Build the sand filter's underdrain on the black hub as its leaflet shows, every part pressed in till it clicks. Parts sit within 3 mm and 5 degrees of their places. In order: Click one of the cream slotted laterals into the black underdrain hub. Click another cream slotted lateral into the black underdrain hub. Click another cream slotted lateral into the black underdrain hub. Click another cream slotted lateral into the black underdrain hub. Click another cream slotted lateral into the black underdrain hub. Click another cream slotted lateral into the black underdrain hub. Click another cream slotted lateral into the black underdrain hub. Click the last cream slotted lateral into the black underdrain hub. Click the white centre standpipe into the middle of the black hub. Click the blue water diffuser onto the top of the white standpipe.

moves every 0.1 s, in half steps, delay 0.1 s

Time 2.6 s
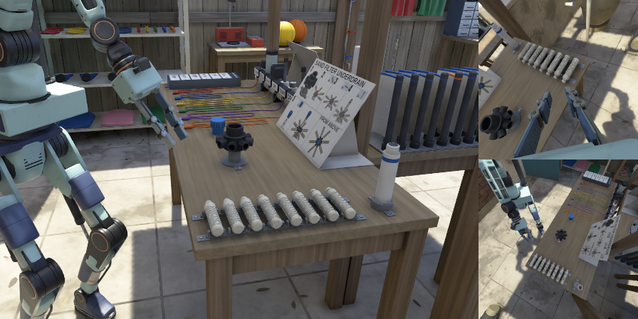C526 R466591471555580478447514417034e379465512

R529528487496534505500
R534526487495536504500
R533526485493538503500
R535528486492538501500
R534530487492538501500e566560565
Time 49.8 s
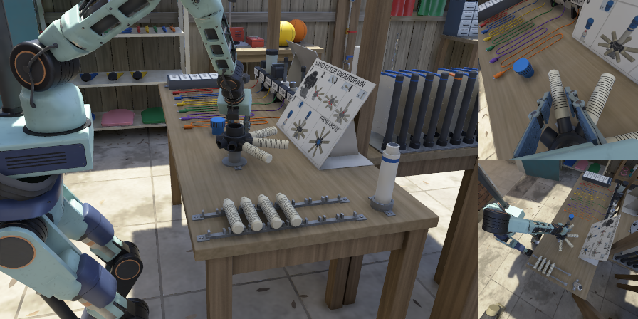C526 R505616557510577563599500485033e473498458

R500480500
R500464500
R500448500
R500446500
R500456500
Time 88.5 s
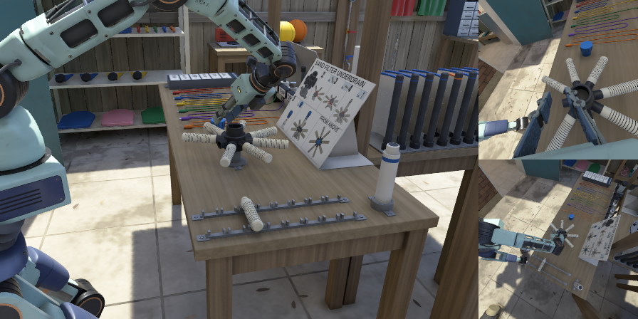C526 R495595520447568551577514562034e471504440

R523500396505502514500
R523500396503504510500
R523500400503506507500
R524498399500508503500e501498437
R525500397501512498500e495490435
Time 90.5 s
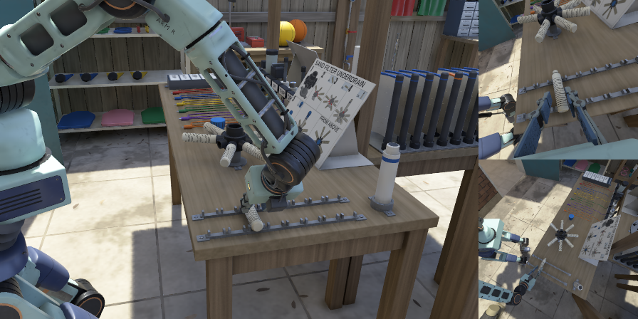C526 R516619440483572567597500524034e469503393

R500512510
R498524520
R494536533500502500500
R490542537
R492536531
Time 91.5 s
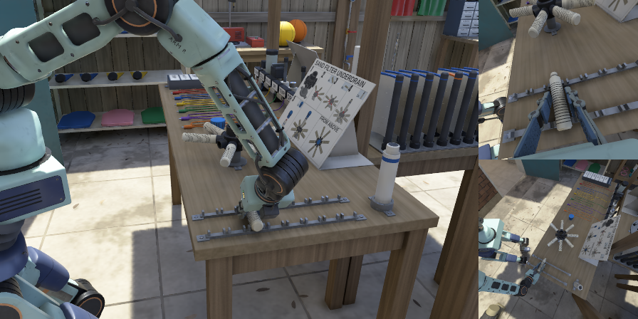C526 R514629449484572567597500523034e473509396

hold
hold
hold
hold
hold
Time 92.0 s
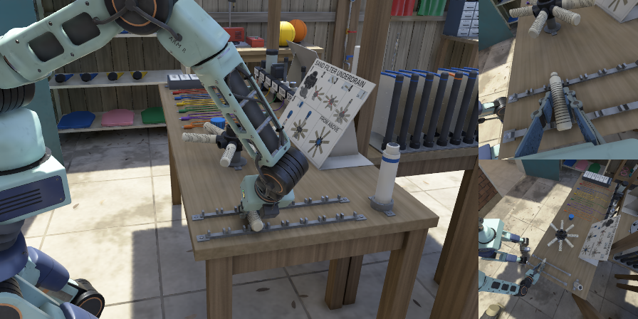C526 R514629449484573567597500523026e473509396

hold
hold
R500484500
R499464502
R488440516503502502500e476456500
R477424535506506505500e467446498
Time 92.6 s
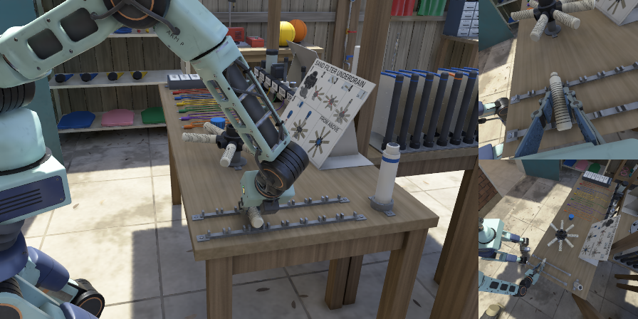C526 R514625449484573567597500523026e471506396

R466428554513516507500e464448496
R458444568517524510500
R454454573509528509500
R453462572494528505500
R456472564482526504500
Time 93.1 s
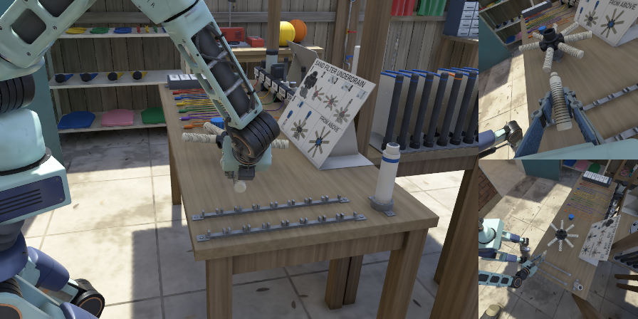C526 R504608464492566575600505507026e461491396

R464480550475524504500
R470486542472522504500
R472490539471522506500
R473494540471522506500
R475494538472520504500
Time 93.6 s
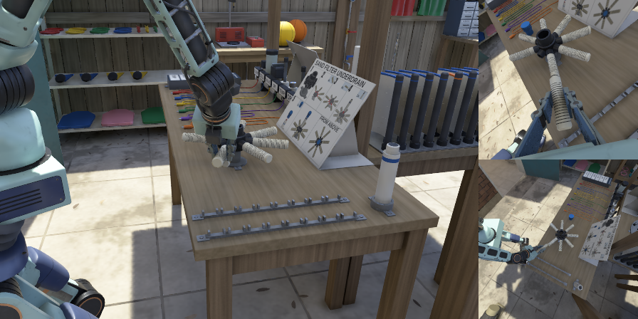C526 R494603477505581559598507482026e447474413

R476496537476520502500
R474498536479522502500
R474500536482524502500
R475500538484526498500
R471502543490528493500
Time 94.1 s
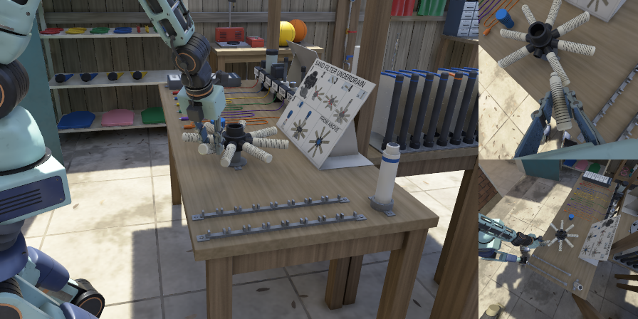C526 R487602487513592538592503461026e435468433

R468506548494530488500
R469508547502530484500
R472508546507528480500
R473506540510526475500e482504532
R476508537512522474500e493510537
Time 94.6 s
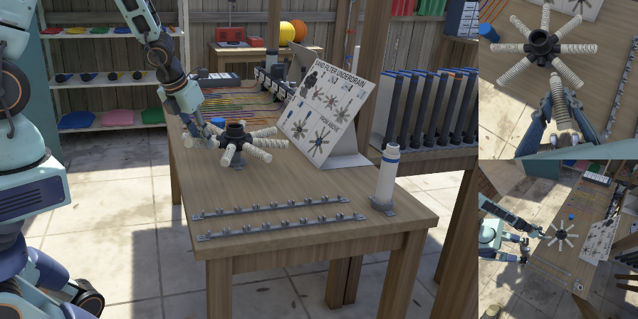C526 R479604500533589530578492438026e423467447

R477512538513520472500e503520547
R482518539513518472500
R486532537510516475500
R490544535507512480500
R496542522504506488500
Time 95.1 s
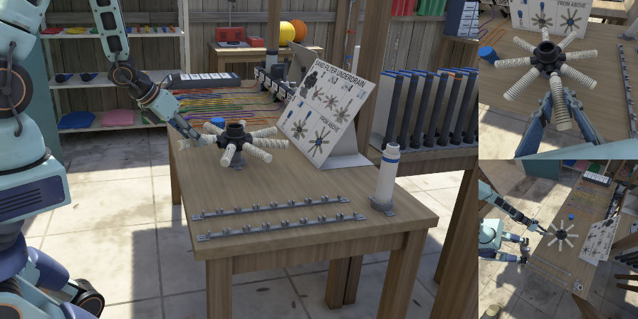C526 R474609510559575530561483423026e424473462

R501530508
R504516501
hold
R500500500
hold
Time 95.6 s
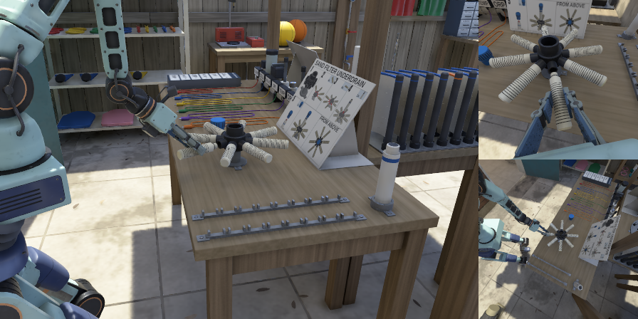C526 R474616513564571530558481421026e428481471

R500500500
R505500504
R510500507
R513500509
R517498510
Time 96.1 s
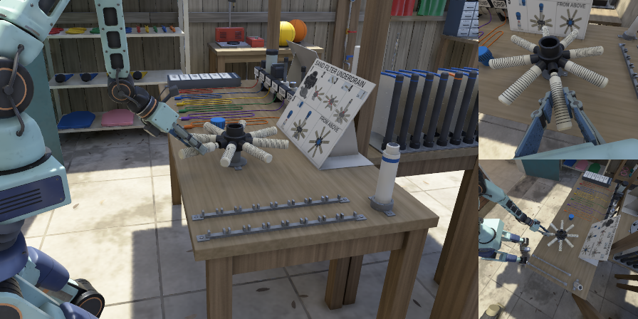C526 R475616514564571530558481421026e428481471

R519498511
R518500513
R516500512
R513500509
R506500505
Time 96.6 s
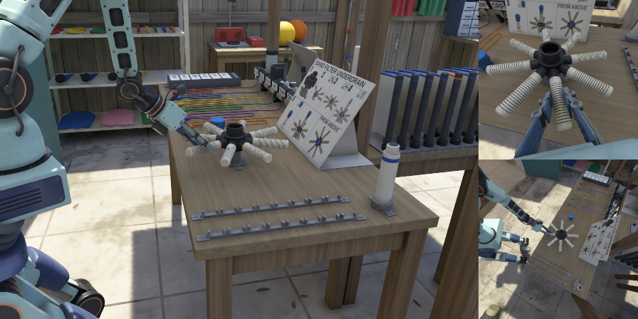C526 R479615517564571530558481421026e429482471

hold
hold
R515500511
R523500516
R531500522
R537500527
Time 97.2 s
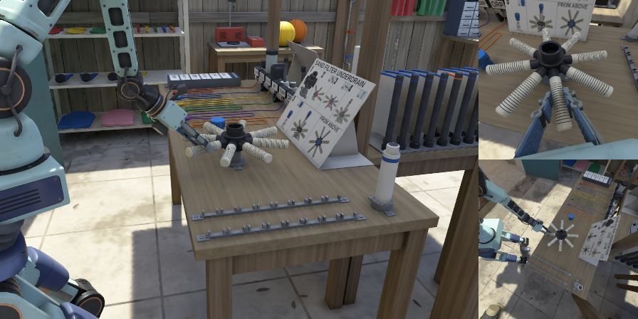C526 R479615517563572529559481421026e430482471

R541500529
R537500527
R526500519
R511500508
R503500502
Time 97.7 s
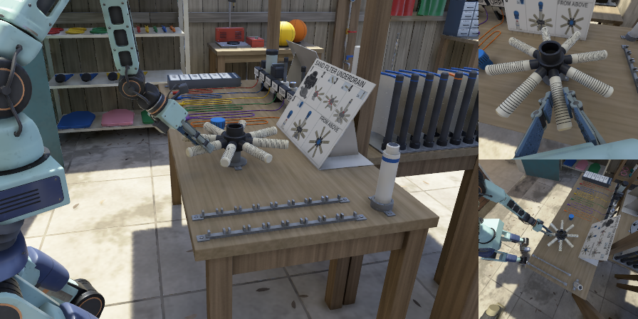C526 R480615517562573529559481421026e429482471

R497500498
R495500496
hold
R497500498500500500500
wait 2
R495500496500500500510
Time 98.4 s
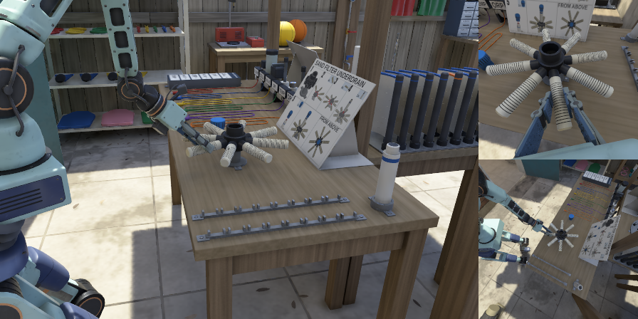C526 R479615517563571530559481421026e430482471

R495500496500500500508
hold
hold
R500498500
R498482503
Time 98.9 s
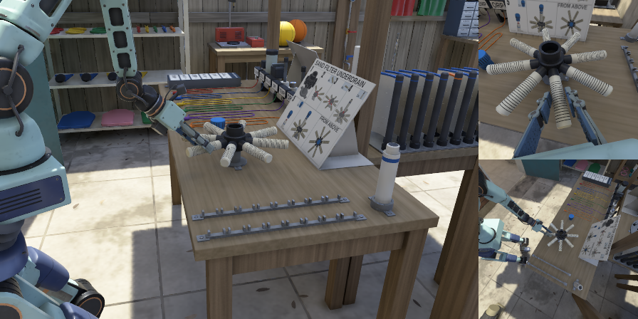C526 R479615517563571530558481421034e430482471

R500464503
R519446494
R543436482501502498507
R569452463501506496500
R587476452499508494510
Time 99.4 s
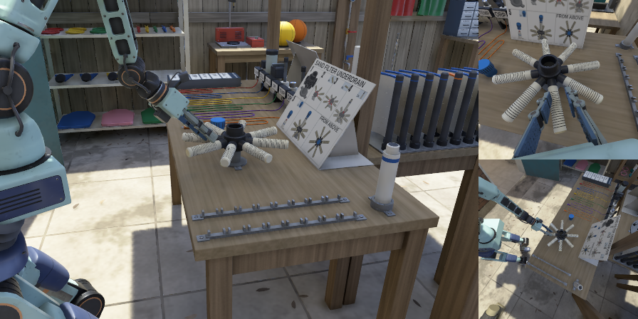C526 R483605515564571530558481421037e425474463

R595492448500510493500
R595496443500510493505
R594496445503510492500
R596496446503510492505e539512484
R594496445504510495500e538514481
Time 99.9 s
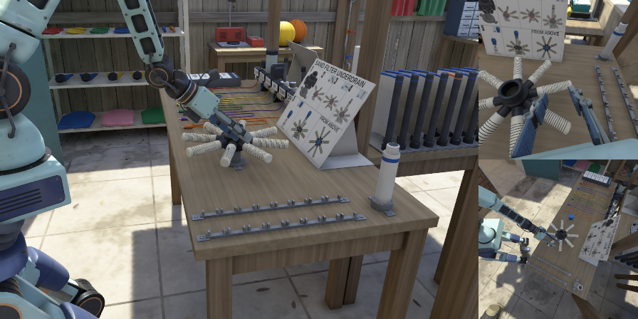C526 R508601501570567524550478416052e434475456

R593496446505508496500e543514472
R594496445505506496500
R594496445507504497500
R593496446510502497500
R590498447510500500500e564524415
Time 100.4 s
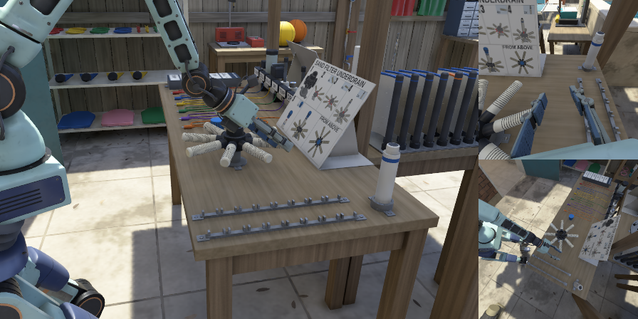C526 R534600487574563523543481412057e447479448

R593496446510498500500e565528396
R594496445513498499500e558536389
R592496448514496501500e554546381
R592496448513494502500e549554378
R595494448514492501500e543564383
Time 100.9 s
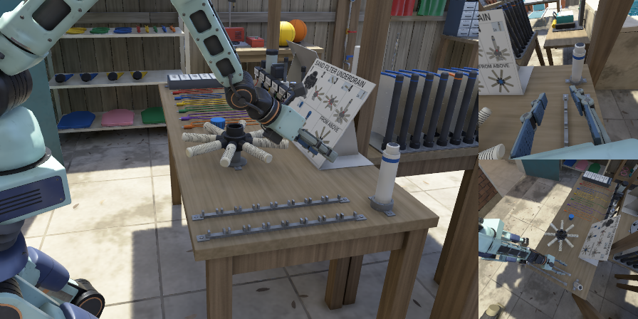C526 R559599472573561530544490411057e463488422

R595498450514492501500
R588504460512494501500
R580510471507496500500
R556516491
R530516507
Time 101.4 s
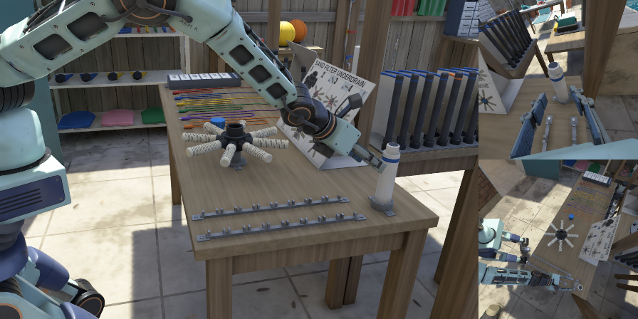C526 R584600460571559539549499413057e473507399

R511508513
R503502507501500498500
hold
hold
hold
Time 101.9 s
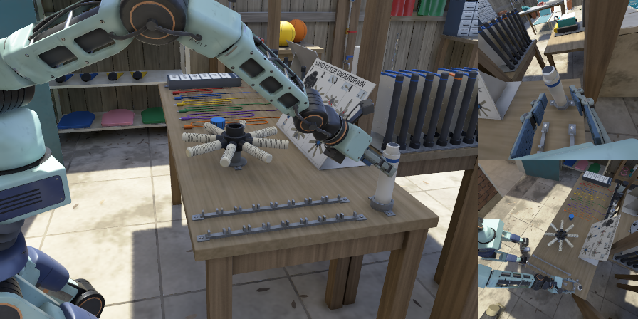C526 R588602461571558540549500413057e475511399

hold
hold
R500500503
hold
R499502502
hold
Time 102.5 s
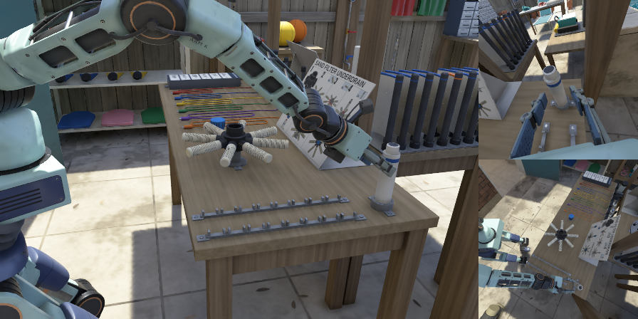C526 R588602461571558540549500413057e475511400

hold
R505506506
R512514514
R525528520
R534534525
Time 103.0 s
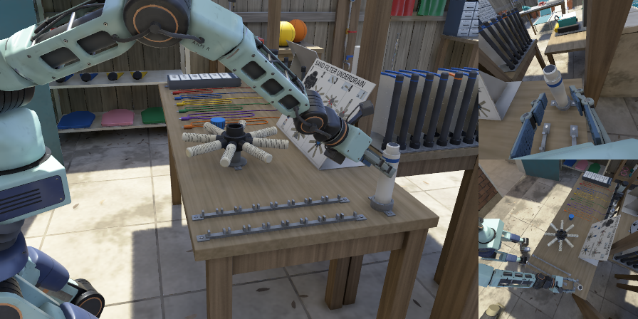C526 R589603463571558540549500413057e476513401

R537536524
R535530520500500500500
R525520513
R514512508
hold
